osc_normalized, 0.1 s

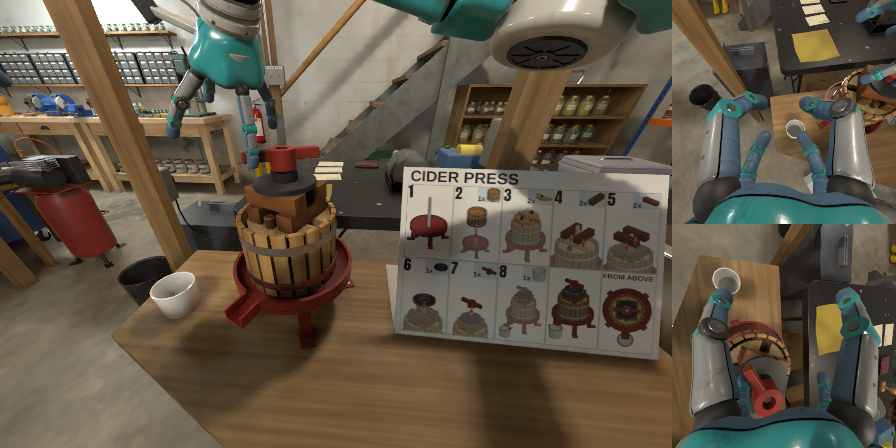R 560 20 1057, 48 24 -84, 44 -90 -1, 126, tips 0 -72 123, 73 0 123, 0 73 123, -77 0 122. L 520 251 1096, 70 -39 -60, 2 -83 56, 49, tips 0 31 123, 32 0 123, 0 -31 123, -32 0 123. Base. Head -17 30. Camera 163 -26 1098, 83 -25 -50, -29 -96 0

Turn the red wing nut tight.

[0.103, -0.045, -0.002, 0.000, 0.000, 0.000, -1.00, 0.000, 0.000, 0.000, 0.000, 0.000, 0.000, 0.000, 0.000, 0.000, 0.012, 0.000, 0.000, 0.000, 0.000, 0.000, 0.000, 0.000, 0.000, 0.23, 0.000, 0.000, 0.000, 0.000, 0.000, 0.000, 0.000, 0.000, 0.000, 0.000, 0.000, 0.000, 0.000, 0.000, 0.000, 0.000, 0.000]
